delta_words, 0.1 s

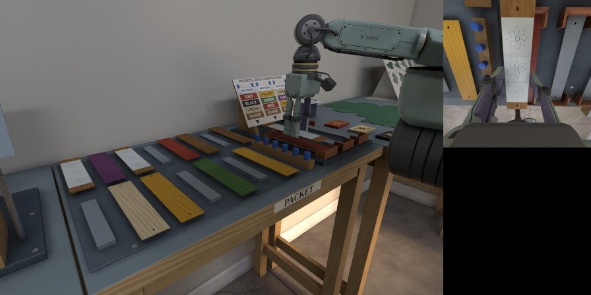R 211 199 666, -1 100 1, 79 0 61, 45. Base. Camera 260, 0 36 93, 100 1 0

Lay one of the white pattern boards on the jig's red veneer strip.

R right 19 down 10 away 4 tipaway 0 close 6 B500500500
